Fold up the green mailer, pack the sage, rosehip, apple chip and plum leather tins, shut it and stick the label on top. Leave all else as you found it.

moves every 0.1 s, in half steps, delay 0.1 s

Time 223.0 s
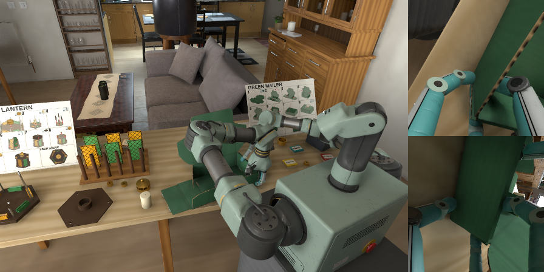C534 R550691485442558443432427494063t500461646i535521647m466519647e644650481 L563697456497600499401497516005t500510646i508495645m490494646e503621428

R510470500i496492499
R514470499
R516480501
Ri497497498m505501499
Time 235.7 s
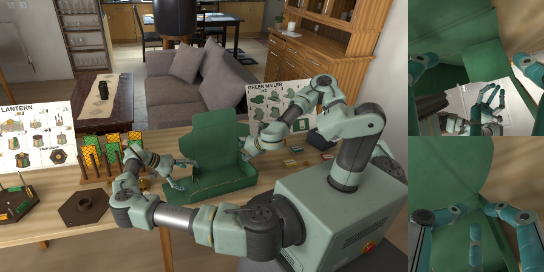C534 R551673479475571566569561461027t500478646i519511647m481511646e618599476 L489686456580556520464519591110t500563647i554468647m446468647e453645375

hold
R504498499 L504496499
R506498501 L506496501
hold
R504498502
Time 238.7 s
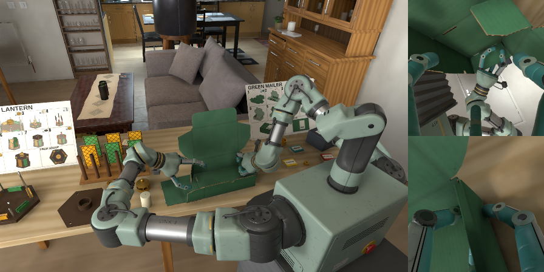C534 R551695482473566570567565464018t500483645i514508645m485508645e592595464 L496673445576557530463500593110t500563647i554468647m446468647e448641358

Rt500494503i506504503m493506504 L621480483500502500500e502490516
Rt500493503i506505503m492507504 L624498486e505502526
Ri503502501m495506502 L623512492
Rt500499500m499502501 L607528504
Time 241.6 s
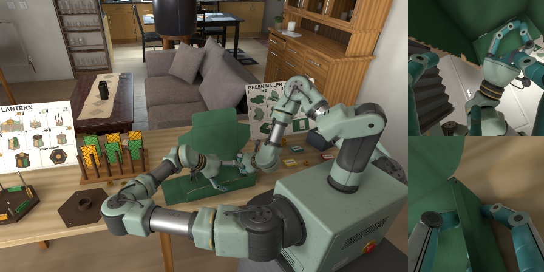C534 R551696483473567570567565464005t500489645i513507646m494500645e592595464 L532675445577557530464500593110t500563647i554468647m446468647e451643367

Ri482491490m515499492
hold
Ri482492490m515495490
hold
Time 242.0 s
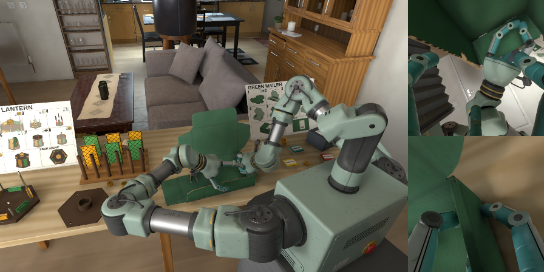C534 R551696482474568569568563463005t500489645i514506646m494499645e592595464 L532675445577557530464500593110t500563647i554468647m446468647e451643367

hold
L502498513500504500500
L501496524500508500500
L499496536
L493496538
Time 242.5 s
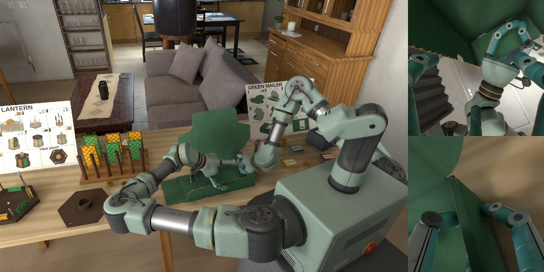C534 R551696482474568568568563463005t500489645i514506646m494499645e592595464 L532675447577557527467500594110t500563647i554468647m446468647e451644369

L492498536500502500500
L490498534
L493498525i501502500
Li501504500
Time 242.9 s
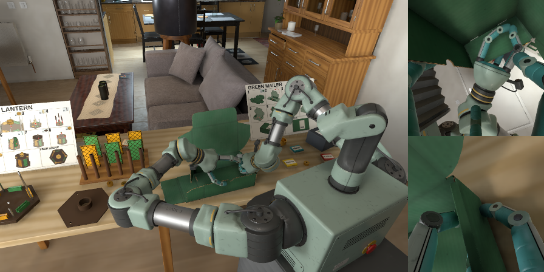C534 R551696482474568569568563463005t500489645i514506646m494499645e592595464 L531675453578557526468501595112t500563647i555464646m446468647e453644375

hold
Li499506500
Li499507500
Li499508501
Li499509501
L499494498i499510501
L488480477i499510501
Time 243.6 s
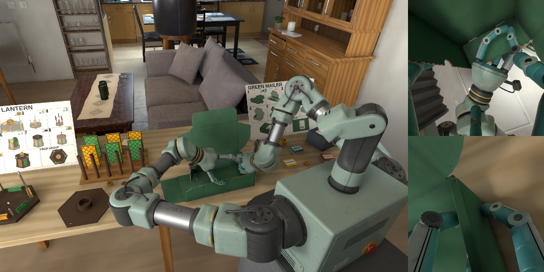C534 R551696482475568569568563462005t500489645i514505646m494499645e592595464 L530675453578557526468501595112t500563647i555464646m446468647e453644375

L472462456i499511501
L441454454i499509500
L413458469
L393474489i500496500
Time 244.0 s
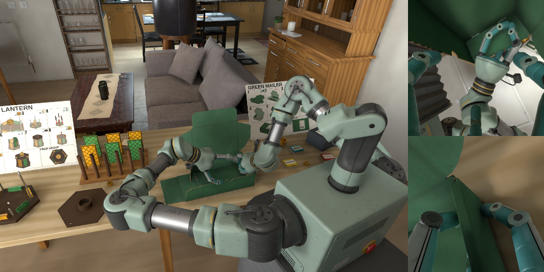C534 R551696482475568569568563462005t500489645i514505646m494499645e592595464 L526670448578557527468500595108t500563647i555474647m446468647e451641369

L385486502i500494500
L383496506i500494500
L383506509
L398532513i501498500
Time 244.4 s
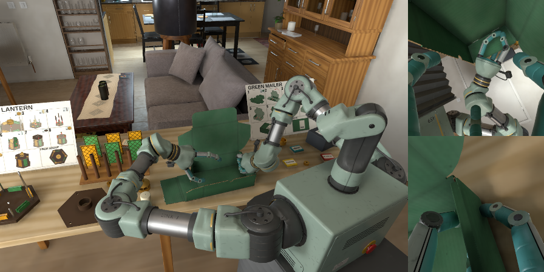C534 R551696482475568569568563462005t500489645i514505646m494499645e592595464 L507667447578557527468500595109t500563647i554470647m446468647e449639363

L418562520498500501500
L443586534492500499500
L462592550482502496500
L496578565472502493500
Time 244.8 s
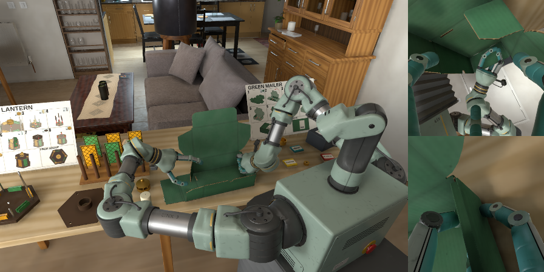C534 R551696482475568569568563462005t500489645i514505646m494499645e592595464 L490678452578557525468502595110t500563647i555468647m446468647e451643369

L530558572468502491500
L555532559478500494500
L561518539
L545514514
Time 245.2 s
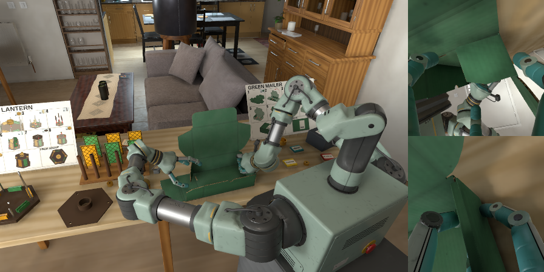C534 R551696482475568569568563462005t500489645i514505646m494499645e592595464 L494688462582556515470519594110t500563647i555468647m446468647e458647385

L527518503
L512522496
L509522496
L508518497
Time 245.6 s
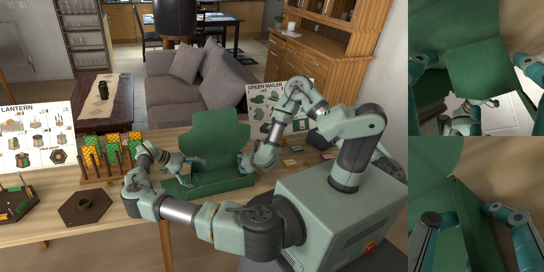C534 R551696482475568569568563462005t500489645i514505646m494499645e592595464 L498690463581556515469519593109t500563647i554468647m446468647e458648385

L508512497
L508506494510500503500i508501500
L508500491519500506500i510500500e487500472
L508498487526500508500i511500500
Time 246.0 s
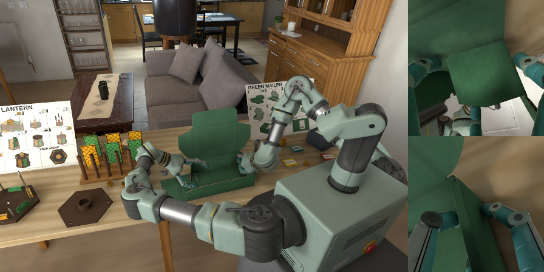C534 R551696482475568569568563462005t500489645i514505646m494499645e592595464 L499692463581556515470518593106t500563647i548468647m446468647e458649384

L508498487529500509500i513500499
L509498486530500508500i515500499
L509498486529500509500i516499498
L507500490522500506500t500495500i518499498
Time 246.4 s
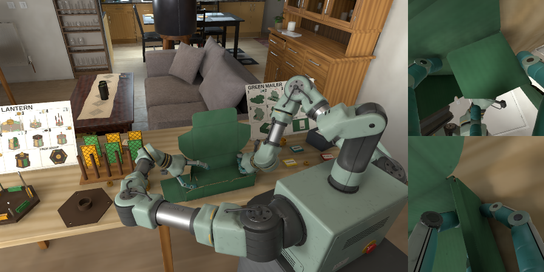C534 R551696482475568569568563462005t500489645i514505646m494499645e592595464 L499691461578558523469503595109t500567646i547467647m446468647e455648377

Lt500494500i519499498
Lt500493501i520499498
Lt500493501i522499498
Lt500493501i523499497
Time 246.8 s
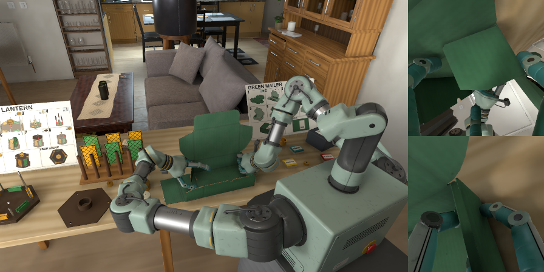C534 R551696482475568569568563462005t500489645i514505646m494499645e592595464 L500690460577558528469495595109t500566646i548467647m446468647e454649374

Lt500492501i524499497
Li525500497
Lt500492501i526500496
Lt500491501i527500496
Li528500495
Li529500494
Lt500490501i530500494
Lt500490500i531500493
Li532500493
Lt500489500i533500492
Li534500492
R502510499506500501500 L502512496507502502500i534500492
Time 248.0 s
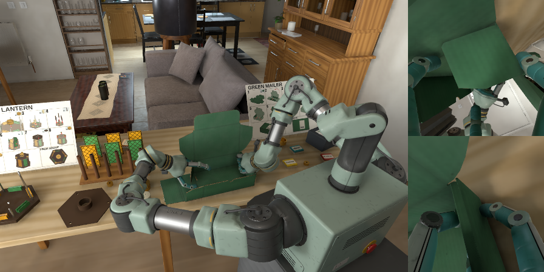C534 R551696482475568569568563462005t500489645i514505646m494499645e592595464 L500689460577557528468496595109t500565646i550467647m446468647e454649374

R503516500509498496500 L504516495510502503500t500489501i535501492
R503520500513498488500m515496491 L502522493512504503500t500488501i536501491
R502526499516498481500e454532484 L504524495i537501491
R500534500515500479500e452538485 L504524495i538501490
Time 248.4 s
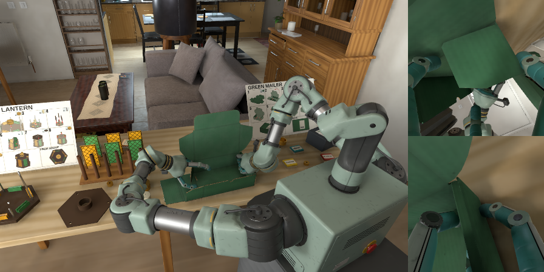C534 R551696482477568570571560464005t500488645i513505646m494498645e591595464 L500689460577557529469494595109t500566646i549468647m446468647e454649373

R500544500514502485500e455554493 L505522496508502504500t500486501i540500490
R500552500e456562498 Lt500485501i541500489
R500552500i483494491 L503522498i542500489
R500500503500500500500e499500498 L500502503499500498500t500484501i543500488
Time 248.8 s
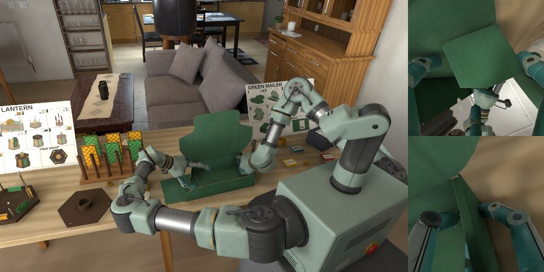C534 R551697482481570569576555466007t500487645i514503645m494496644e590596464 L500689460576558529469494595109t500567646i549468647m446468647e454649374

Li544500487
R499498506 L498502501t500483501i544500487
Li542500486
Ri483493492 Lt500488500
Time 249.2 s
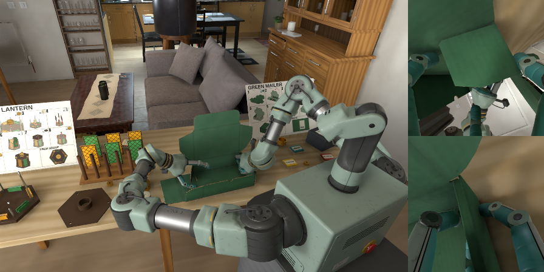C534 R551697483481572567577554465006t500488645i514504645m494497645e592595464 L500688461577558528467498594109t500562647i555468647m446468647e454648374

R500504500i484493492 L500512493511504505500
R500512500506500498500 L500520490515506507500t500488500
R500518500505502496500 L501524487518508507500i539498486
R500524500506502495500i484492492 Lt500488500
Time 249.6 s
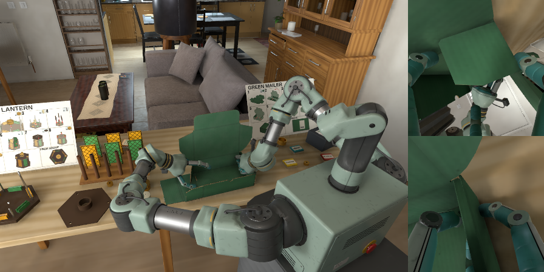C534 R551697483481570568577554466006t500488645i514504645m494497645e591595464 L500688460577558529468495595111t500565646i554469646m446468647e454648373

R501528502505502494500i482494491 L498524491514506505500
R500532503
R500536503508502494500
R500536503m515499492 Lt500484501
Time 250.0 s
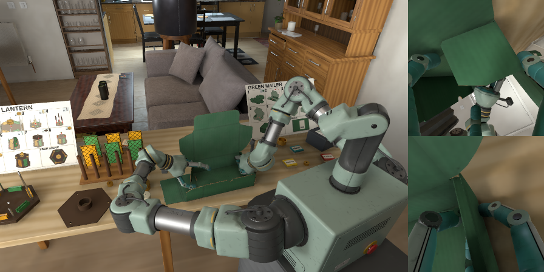C534 R551698482482571568579552466007t500487645i514503645m494496644e591596464 L500689460576558529470493595111t500567646i553470646m446468647e454649373

R500538503 Lt500483501
Lt500482501
hold
Lt500481501
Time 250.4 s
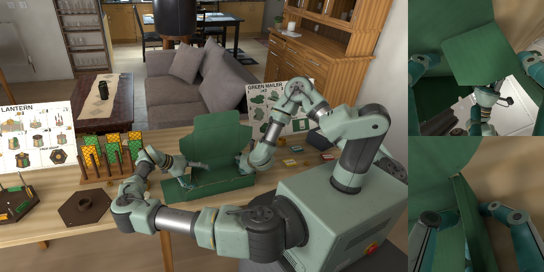C534 R551698482483572567579550466007t500487645i514503645m494495643e591596464 L500689460576558529470493595111t500567646i553470646m446468647e454649374

Li543497486
Lt500480501
hold
Lt500480501
Lt500480501
Lt500479501
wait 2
R500534503516504501500 Li544498485
R498532501518504501500 Lt500478500
R498534501522504503500
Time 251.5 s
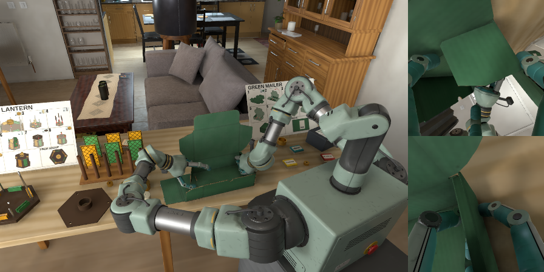C534 R551698482483572567579550466007t500487645i514503645m494495643e591596464 L500689460576558529469493595110t500566647i552469646m446468647e454649373

R498534501525504504500e440554482
R498536501527504503500e442556485
R500536500527506503500e438560483 Lt500477501i544498485
R500538500527506503500e436558480
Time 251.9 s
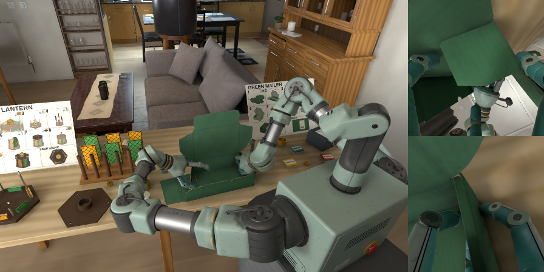C534 R551698482481571568579552467006t500488645i513504646m494497644e591597465 L500689460576558529469493595110t500566647i553469646m446468647e454649373

Lt500477500
hold
Li545499485
hold
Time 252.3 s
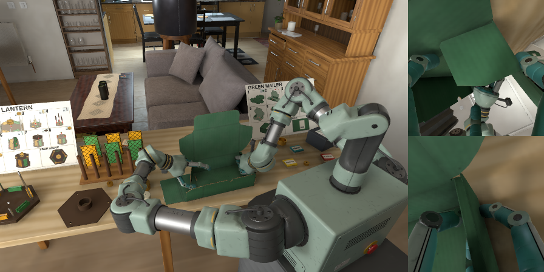C534 R551697483481570569578553468006t500488645i513505646m494497644e592598466 L500689460576558529469493595110t500565647i553468646m446468647e454649373

Li545500485
hold
Li545500484
hold
Lt500477499
hold
R500536500 Li545501484
R501524502516504501500
R500512500508502501500t500507497i487494494m511498494
R501508502t500502499i495498498m504499498
Rt500499500i500501500m499501500 L501522492
Rt500498500i501502500m498502500 Li545502484
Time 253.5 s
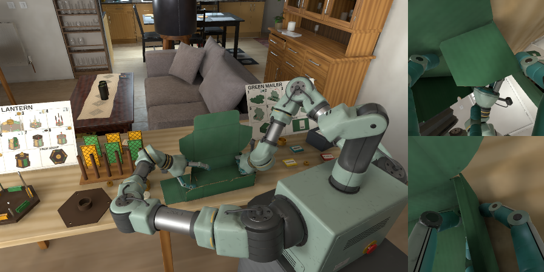C534 R551697482481571568578552467008t500487645i514505646m493497644e593597466 L500689460577557529469493595110t500564647i553468646m446468647e453649373

Rt500498500i502502500m498502500
Rt500500499
Li545503485
R500510500i499499500m499502500 Lt500477500
R500508500t500497501i502501500m495505501
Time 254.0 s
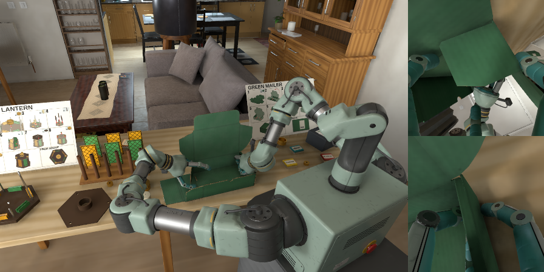C534 R551697483481570569578553467012t500485645i516507646m491498644e592597465 L500689460576557529469493595110t500565647i553468646m446468647e453649373

R500502500t500496501i502502500m490511502
R499490498t500495501i502503500m489512502 Li545504485
R501462494507500502500t500495501i503504500m488513501
R502432489501502502500t500495500m490513501
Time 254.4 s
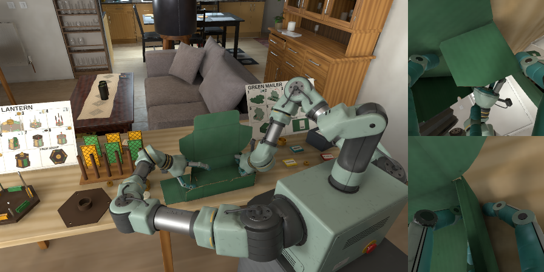C534 R551696483481569569578553468022t500481646i518509646m483506645e592597465 L500689460577557529469493595110t500564647i553468646m446468647e453649373

R507410475490504503500t500497500m495508501e551426488 Li545505485
R509410459474506502500t500498501i502501501m501500501e568422492
R511424440467502492500t500499501m504497501e562432489
R508442427466496480500t500498500i502501500m503497500e541442482
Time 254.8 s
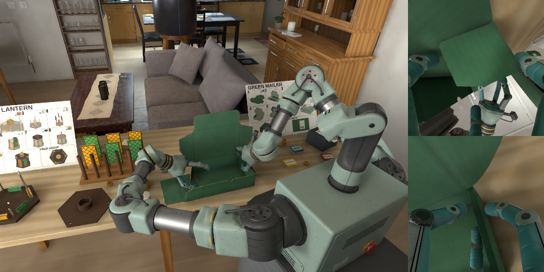C534 R552683478482575564577551462034t500477647i520511647m476515647e599586463 L500689460577558529469493595110t500564647i553468646m446468647e453649373

R506466416471486464500 Li545505485
R505482412475478452500t500498500i501501500m500499500 Lt500479499i544505485
R504494408479474444500i501501500m499500500 Lt500480499
R505500412480472443500 Li544505486
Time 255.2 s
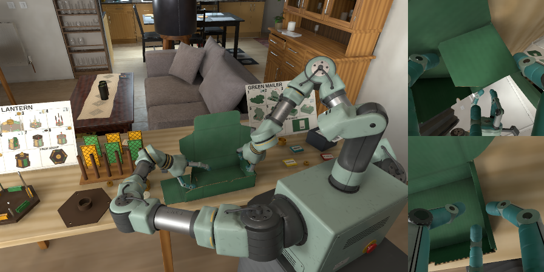C534 R553677464495587549588527462034t500475646i522512647m478513647e601577458 L500689460576558529470493595108t500562647i553468646m446468647e453648373

R503518436485480456500 Lt500481499i544506486
R501532464490486473500
R501532487 Lt500482499
R500520497496498495500 L501522494
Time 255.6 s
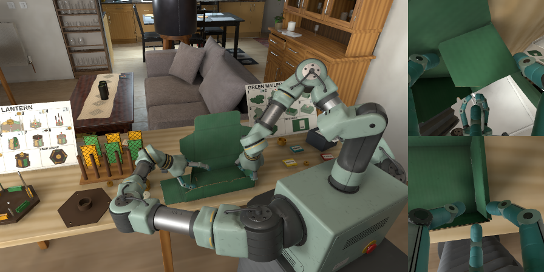C534 R554681453511590542596501472030t500474647i522513647m485511643e591578452 L500689460576558528470493595108t500562647i553469646m446468647e453648373

R501510502499500498500m492503504 Lt500483499
Rm489504505 Li543506486
Rm486505506 Lt500483500
R501508502m484505507 Lt500484500
R503512498501494502500m482506507 Li543506487
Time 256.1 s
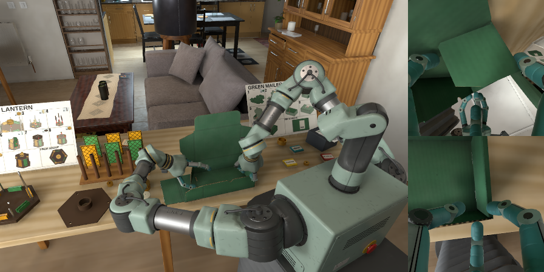C534 R554681453512590542596500472029t500474647i522513647m487510642e590579452 L500689460576558528470493595109t500563647i553469646m446468647e453648373

R502516493500488500500m480507508
R502524493500490500500m478507508 Lt500485500
R502528499500498500500m474508509 Li543506487
R501528502m470509510
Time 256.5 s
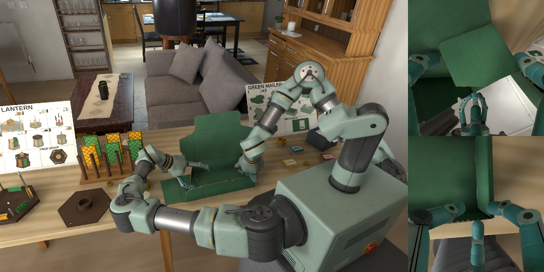C534 R554682451510590542597500476026t500474647i522513647m492509640e589579452 L500689460576558528470493595109t500563647i553469646m446468647e453648373

R501524504500506500500m466511511
R499522508500518500500m461513512 Lt500485501
R497520512500532500500m457515512
R495520514500544503500m454515512
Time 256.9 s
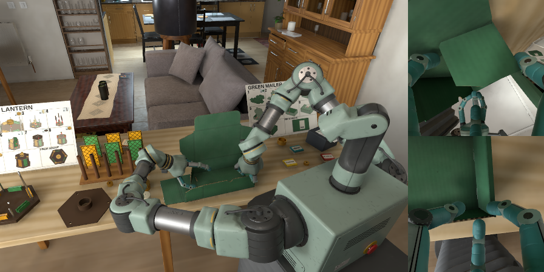C534 R553683452513590542596500470025t500474647i522513647m494509639e589580452 L500689459576558528470493595109t500564647i553470646m446468647e454648373

R493520515500548503500m452516511 Lt500485500
R495522516500548503500m450513510
R495524516500546503500m448512510
R496532515501534502500m446510509
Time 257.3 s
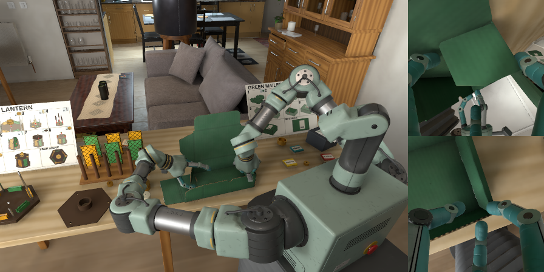C534 R553682453523590536584501446029t500474647i522513647m492514640e587583453 L500689459576558528470493595109t500564647i553470646m446468647e454648373

R497542512501522502500m445509508 Lt500486500
R498550511501512502500m443508508
R501554512m440507509
R501554512m438506509
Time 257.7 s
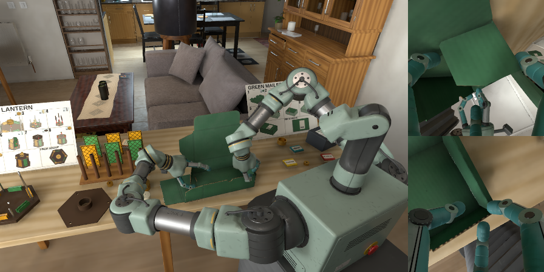C534 R552683453528590533576500435030t500474647i524512646m494515637e586585454 L500689459576558529470493595110t500565647i553471646m446468647e454648373

R501500504500500500500t500499500i498502502m436506509 L501502504500500500500i542503486
Rm435505509 Lt500484500
Ri495503503m481501502
R504500502m528496499 Li538502486
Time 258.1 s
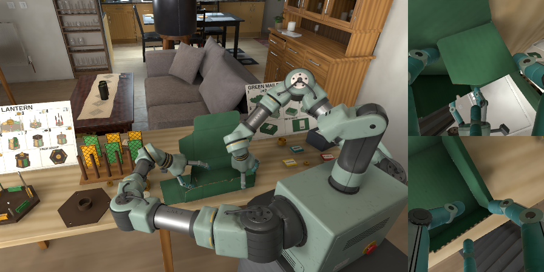C534 R551683454530590532575499434064t500473647i524514647m437518648e585585453 L500688460576559527469497595109t500561647i559473646m446468647e454647374

Ri497500501m537494499 L500508493t500490500i536502487
Ri498500500m526496498 Lt500491501i534500489
R503504500500500503500m513498498 L499510496i533498489
R502504503t500501500i497499499m506499499 L499512496t500491501i532498490
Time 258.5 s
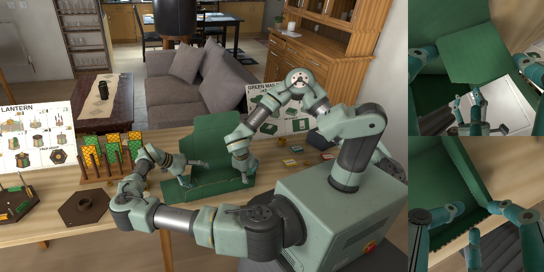C534 R552683454529590533575499434040t500473647i523513647m473514647e585585453 L500687460576558528468497595110t500561647i561474646m446468647e453647374

R505502506i499500500 L500516497t500492500i531497490
R507504510 L500518497i530497491
R506508508i498500500m501500500 Lt500493500i530496491
R505516506 Li529495491
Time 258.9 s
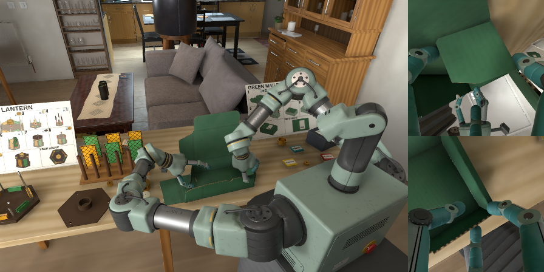C534 R552683454529590532575499434036t500474647i522513647m477513647e586585454 L499687460576558528469496595110t500561647i560474646m446468647e453647374

R502520506 Lt500494500
R502526506 Li529494491
R503530508 Lt500495500i528494491
R505532506 L502518499i528493491
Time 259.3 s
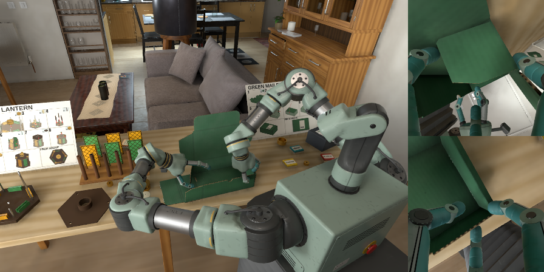C534 R552684454530590533575499434037t500474647i525514645m477513647e585585454 L499687460576559527469495595110t500562647i559474647m446468647e454647374

Ri496499502 Li527492491
Ri494499503 Lt500495500
Lt500496500i528493491
R505526511i492499503 Li527493491
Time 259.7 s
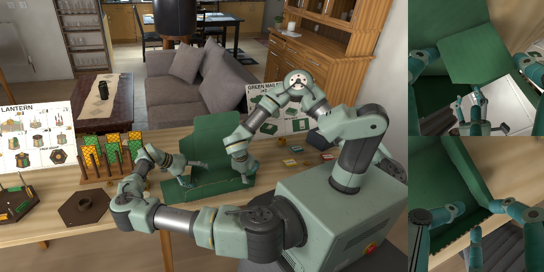C534 R552684453531589533575499434038t500474647i526513645m477513647e584586453 L499688460576559528470495595110t500562647i558473647m446468647e454647374

Ri492499504 Li527492491
Ri491499504 Lt500497500
Ri490500504 Li526491492
Li526491492
Ri488500502 Lt500498499i526490492
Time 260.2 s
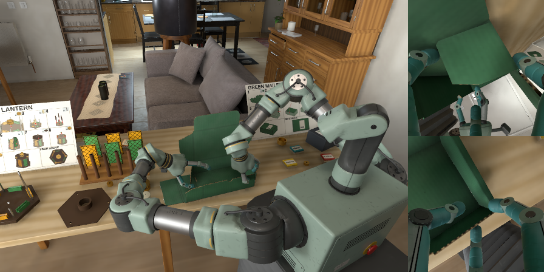C534 R552684453531589533575499434038t500474647i527513647m477513647e583586453 L499688460576559528470494595110t500562647i558472646m446468647e454648374

R507530510 Li525490493
Ri487500501 Lt500499500i525489493
Ri486500500
R508524507t500499500 Li524488493
R506508501499498506500i485501500
